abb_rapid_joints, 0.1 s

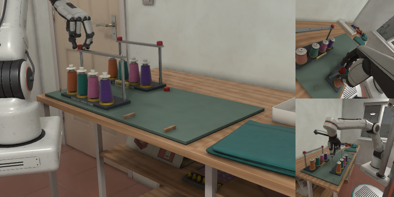R joints -82 31 66 -78 128 74, 267 552 222, 0 -1 -100, 76 -65 0, 32, tips 17 41 176, 36 95 179, 8 93 178, -14 59 82, -31 58 75. Torso joints 424. Base. Camera 281 -1173 466, 15 95 -28, 99 -17 -3
MoveAbsJ [-81.6,31.1,66.3,-77.6,128.4,74.2], vmax, fine, tool0;
g_MoveTo 31.5;
Set_thumb [16.6,41.1,175.9];
Set_index [36.1,94.5,178.5];
Set_middle [8.4,93.3,177.7];
Set_ring [-14.2,58.6,82.1];
Set_little [-31.4,58.1,75.0];
Set_torso [424.5];
Set_base [0.0,0.0,0.0];

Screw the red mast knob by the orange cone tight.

MoveAbsJ [-82.7,22.7,78.4,-70.5,108.3,73.0], vmax, fine, tool0;
g_MoveTo 34.6;
Set_thumb [20.6,39.1,175.9];
Set_index [34.3,94.2,178.5];
Set_middle [8.4,94.4,177.9];
Set_ring [-14.5,58.2,88.0];
Set_little [-30.4,56.1,82.0];
Set_base [0.0,0.1,0.0];
